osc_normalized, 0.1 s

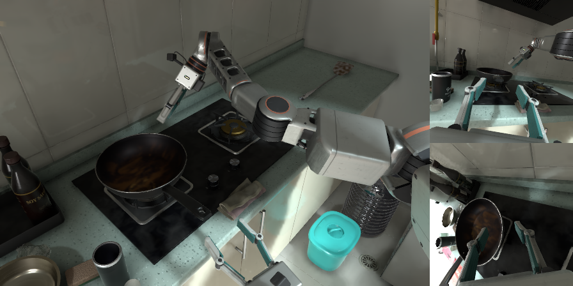R 771 -611 175, 56 27 -78, -13 -91 -40, 70. L 595 -160 138, 54 -84 7, -84 -54 -5, 80. Camera 637 269 743, -3 -79 -62, -100 3 0

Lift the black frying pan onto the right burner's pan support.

[0.011, 0.001, -0.005, -0.008, -0.007, 0.019, 0.02, 0.005, -0.011, -0.001, 0.007, 0.028, 0.027, -0.11]
